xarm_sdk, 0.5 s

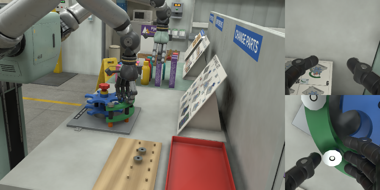R 499 -34 118, 0 0 -100, -64 77 0, 32, tips 0 -26 145, 23 23 146, 0 24 146, -23 24 146. L 589 327 215, 0 -1 -100, 0 100 -1, 41, tips 0 30 145, 23 -102 129, 0 -28 146, -23 -100 131. Base. Camera 704 -1021 495, -13 93 -34, 98 16 6
right.set_servo_cartesian([499.5, -34.0, 117.9, 179.8, -0.2, -140.2])
right.set_gripper_position(214)
right.move_thumb(0.0, -25.6, 144.7)
right.move_index(23.0, 23.4, 146.1)
right.move_middle(0.0, 23.9, 146.3)
right.move_ring(-23.0, 24.0, 146.2)
left.set_servo_cartesian([588.7, 326.6, 215.0, -179.4, 0.0, -179.9])
left.set_gripper_position(273)
left.move_thumb(0.0, 30.2, 144.9)
left.move_index(23.0, -102.1, 129.4)
left.move_middle(0.0, -28.1, 146.4)
left.move_ring(-23.0, -100.5, 131.1)
base.move(0.0, 0.0, 0.0)

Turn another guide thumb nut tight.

right.set_servo_cartesian([499.9, -32.8, 118.0, 180.0, 0.4, -72.7])
right.set_gripper_position(211)
right.move_thumb(0.0, -25.0, 144.7)
right.move_index(23.0, 22.9, 146.0)
right.move_middle(0.0, 23.7, 146.3)
right.move_ring(-23.0, 23.8, 146.2)
left.set_servo_cartesian([588.6, 326.9, 214.6, -179.3, 0.0, -179.9])
left.set_gripper_position(278)
left.move_thumb(0.0, 30.4, 145.2)
left.move_index(23.0, -101.5, 129.7)
left.move_middle(0.0, -28.4, 146.3)
left.move_ring(-23.0, -103.6, 128.0)
